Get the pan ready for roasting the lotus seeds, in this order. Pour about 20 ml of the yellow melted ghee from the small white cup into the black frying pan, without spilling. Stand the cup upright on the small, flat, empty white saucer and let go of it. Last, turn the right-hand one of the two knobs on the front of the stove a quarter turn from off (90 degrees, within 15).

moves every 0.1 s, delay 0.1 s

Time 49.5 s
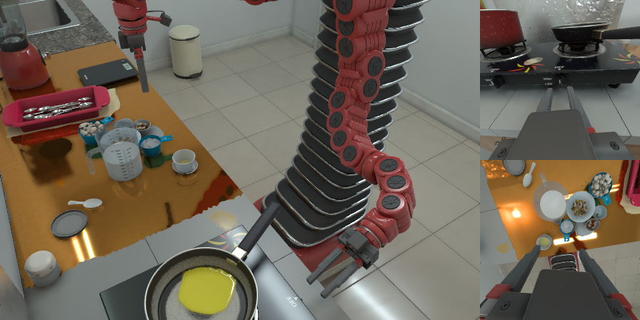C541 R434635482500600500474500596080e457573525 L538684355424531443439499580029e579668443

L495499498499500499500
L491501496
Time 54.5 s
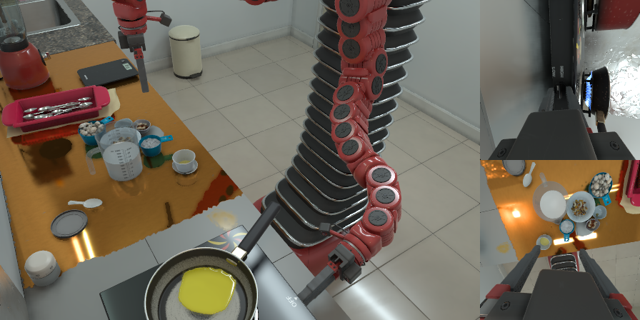C541 R434635482500600500474500596080e457573525 L528688348424531443477405478024e574662437

L508497507500500500510
L517495514
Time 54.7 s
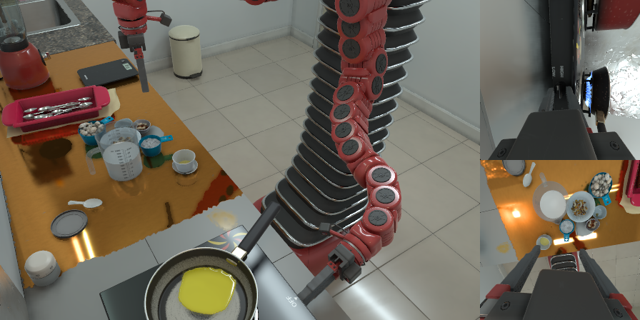C541 R434635482500600500474500596080e457573525 L528688348424531443477405478024e574662437

L525489521499500501509
L529488525e496500516
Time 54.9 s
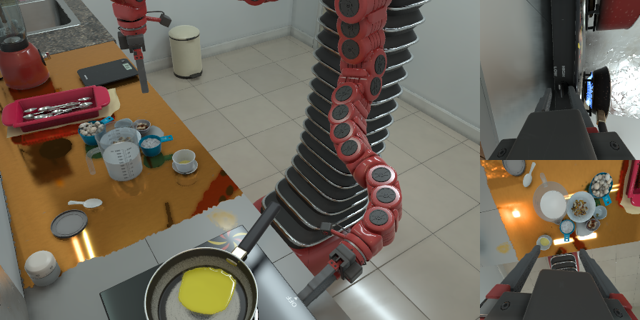C541 R433636481500600500473500596080e457573525 L530688350424532443477405478033e574662438

L527490526500500501510e497500515
L520493520e498498510
